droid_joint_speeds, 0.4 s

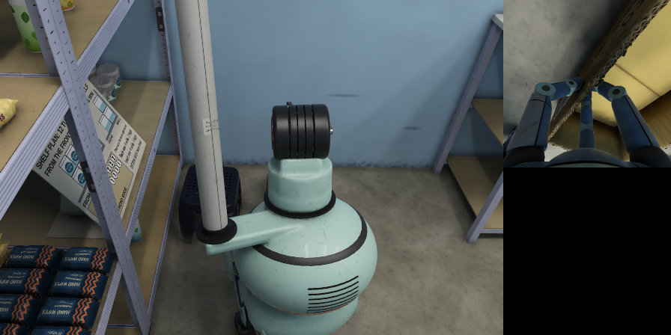R joints 18 106 41 12 20 60, 415 -184 86, 0 -1 -100, 2 -100 1, 2, tips 0 -16 146, 5 2 147, -6 2 147. Torso joints 22. Base. Camera -667 313 1393, 71 -23 -66, -28 -96 2

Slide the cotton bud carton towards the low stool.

[-0.24, 0.04, -0.19, -0.18, 0.12, 0.70, 0.98, 0.000, 0.000, 0.000, 0.000, 0.000, 0.000, 0.000, 0.000, 0.000, 0.000, 0.000, 0.000, 0.000]
